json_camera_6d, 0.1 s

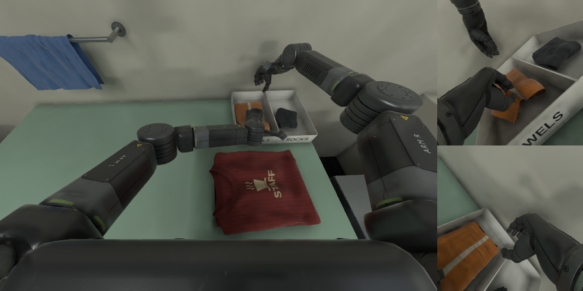R 207 -290 713, -1 50 86, -41 -79 45, 41, tips 15 19 124, 21 75 126, 4 75 125, -13 75 122, -28 78 109. L 176 -107 702, 10 17 98, -22 97 -14, 6, tips 17 -41 122, 21 -63 126, 4 -62 126, -13 -57 122, -27 -58 109. Base. Head 0 54. Camera 575, 0 -55 -84
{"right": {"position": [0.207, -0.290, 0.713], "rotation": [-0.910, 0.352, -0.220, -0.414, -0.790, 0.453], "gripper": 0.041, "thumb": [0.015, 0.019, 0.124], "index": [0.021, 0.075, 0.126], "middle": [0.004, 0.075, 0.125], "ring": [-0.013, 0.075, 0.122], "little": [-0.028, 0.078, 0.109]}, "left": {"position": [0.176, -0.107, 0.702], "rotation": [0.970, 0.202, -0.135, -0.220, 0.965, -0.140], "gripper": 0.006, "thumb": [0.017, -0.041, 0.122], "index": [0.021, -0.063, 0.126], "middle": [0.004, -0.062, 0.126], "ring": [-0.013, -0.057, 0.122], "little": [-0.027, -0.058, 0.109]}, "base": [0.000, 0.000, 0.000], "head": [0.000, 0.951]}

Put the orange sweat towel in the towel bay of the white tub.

{"right": {"position": [0.207, -0.289, 0.713], "rotation": [-0.910, 0.351, -0.220, -0.414, -0.789, 0.453], "gripper": 0.041, "thumb": [0.015, 0.020, 0.124], "index": [0.021, 0.075, 0.125], "middle": [0.004, 0.074, 0.126], "ring": [-0.013, 0.075, 0.122], "little": [-0.028, 0.078, 0.109]}, "left": {"position": [0.176, -0.108, 0.701], "rotation": [0.968, 0.210, -0.139, -0.221, 0.973, -0.069], "gripper": 0.000, "thumb": [0.018, -0.061, 0.113], "index": [0.020, -0.046, 0.119], "middle": [0.005, -0.052, 0.121], "ring": [-0.012, -0.055, 0.122], "little": [-0.027, -0.057, 0.109]}, "base": [0.000, 0.000, 0.000], "head": [-0.001, 0.950]}
